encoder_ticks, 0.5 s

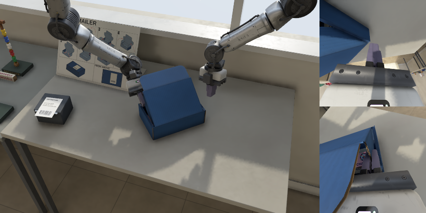R joints -18 12 -83 62 -97 -61 128, 34 6 882, 82 33 -47, 33 -94 -8, 2. L joints -5 55 -91 108 -26 -55 66, 32 278 926, 25 -2 -97, 62 77 14, 0. Torso joints 694. Base. Camera 1008 74 1778, -73 0 -69, 1 100 -2
1849,2179,1103,2749,943,1349,3502,2,1986,2673,1010,3276,1753,1425,2802,0,694,0,0,2048

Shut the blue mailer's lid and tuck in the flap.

1849,2180,1102,2749,941,1348,3506,0,2214,2534,909,3204,2126,1394,2401,0,693,0,0,2048
